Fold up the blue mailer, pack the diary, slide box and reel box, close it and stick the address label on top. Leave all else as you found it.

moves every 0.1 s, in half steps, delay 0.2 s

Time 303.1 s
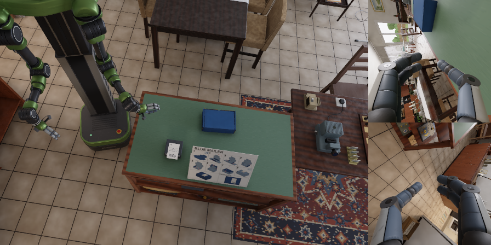C565 R306903405562569463560428466028t500477646i512523647m488522647e276860505 L470905463588541526460591494030t500524645i512477646m488478647e381860522

B561481506
B563480507
B564479507
B563480507
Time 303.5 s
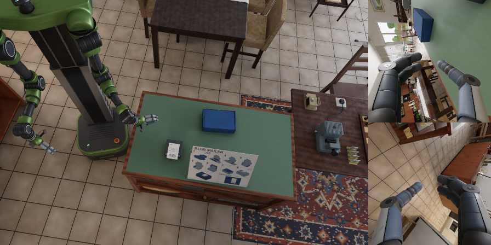C565 R306903375563569464561428467028t500477646i512523647m488522647e273860471 L468905437587541527460591493030t500524645i512477646m488478647e377860490

B562480506
B560481506
B558481506
B555482506
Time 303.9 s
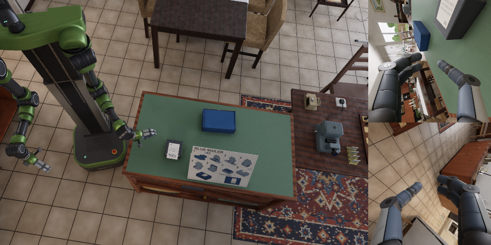C565 R305904349564569465561428468028t500477646i512523647m488522647e271860449 L466905414587541529460591493030t500524645i512477646m488478647e375860470

B551484506
B547485505
B542487504
B535489504
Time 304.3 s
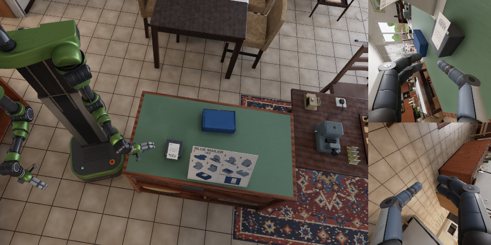C565 R305904324564569467562428469028t500477646i512523647m488522647e270860423 L465905392586540531460591492030t500524645i512477646m488478647e373860446

B529491503
B523492502
B516494502
B508497501
